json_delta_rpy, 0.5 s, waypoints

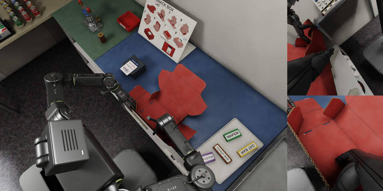R 397 -9 892, -54 3 -84, 80 33 -50, 81, tips 13 -6 103, 17 88 105, 3 90 105, -11 90 102, -24 88 86. L 363 269 857, -1 3 -100, -9 100 3, 25, tips 47 -87 62, 22 -120 81, 4 -128 85, -14 -122 82, -33 -105 70. Base. Camera 234 -277 1979, 20 40 -90, 75 -65 -12

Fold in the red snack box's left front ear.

{"right": {"position": {"x": -3.3, "y": -0.2, "z": -8.0}, "rotation": {"roll": 0.3, "pitch": 2.3, "yaw": 0.5}, "grip": 0.99, "thumb": {"thumb_x": -0.5, "thumb_y": 0.6, "thumb_z": 0.1}, "index": {"index_x": 0.0, "index_y": 1.7, "index_z": -0.1}, "middle": {"middle_x": 0.8, "middle_y": 0.1, "middle_z": 0.5}, "ring": {"ring_x": -0.8, "ring_y": 11.0, "ring_z": -4.5}, "little": {"little_x": 0.1, "little_y": 0.1, "little_z": -0.2}}, "left": {"position": {"x": 65.0, "y": -54.4, "z": 13.4}, "rotation": {"roll": 8.9, "pitch": 0.9, "yaw": -20.1}, "thumb": {"thumb_x": -0.3, "thumb_y": 0.0, "thumb_z": 0.0}, "index": {"index_x": 0.4, "index_y": 0.0, "index_z": 0.0}, "middle": {"middle_x": -0.6, "middle_y": -0.7, "middle_z": -0.7}, "ring": {"ring_x": -1.3, "ring_y": 0.1, "ring_z": -0.7}, "little": {"little_x": -0.7, "little_y": 1.5, "little_z": 1.4}}, "base": {"forward": 0.0, "left": 0.1, "turn_left": 0.0}}
